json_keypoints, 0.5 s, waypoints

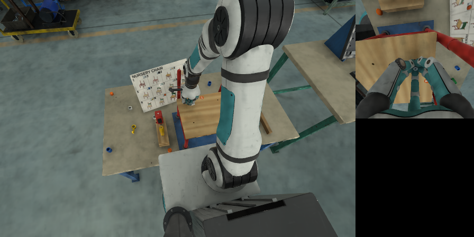R 476 6 303, 0 0 -100, 48 -87 0, 1, tips 0 -7 146, 9 -3 145, 6 7 146, -4 7 146, -7 -2 145. Base. Head -12 62. Camera 5 174 1033, 46 -10 -88, -21 -98 0
{"arm": {"points": [476.0, 5.9, 423.4, 470.9, 15.3, 303.4, 480.9, -2.8, 303.3], "thumb": [0.0, -7.5, 146.1], "index": [9.2, -2.7, 145.1], "middle": [5.9, 7.3, 145.6], "ring": [-4.1, 6.9, 145.6], "little": [-6.6, -2.1, 145.4]}, "base": [0.0, 0.0, 0.000], "head": [-0.210, 1.082]}

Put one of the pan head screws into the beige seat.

{"arm": {"points": [475.0, 6.1, 408.5, 470.3, 15.2, 288.5, 480.0, -2.3, 288.4], "thumb": [1.0, -2.4, 143.5], "index": [4.2, -0.7, 143.1], "middle": [1.1, -0.4, 140.6], "ring": [-1.0, 0.2, 141.6], "little": [0.4, 3.9, 140.4]}, "head": [-0.208, 1.082]}
